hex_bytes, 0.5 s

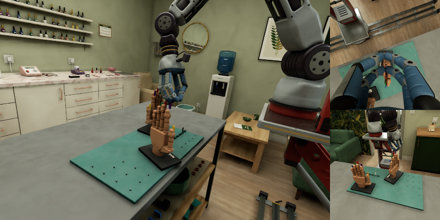R 47 142 607, 19 94 -29, -78 -3 -62, 0, tips 18 -8 146, 18 5 146, -18 8 146, -18 -7 146. Camera 412, 3 30 95, 100 -9 0

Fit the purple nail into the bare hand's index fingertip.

7DD81A8797FE80E7F0FFF800800800800800800800800800800800800
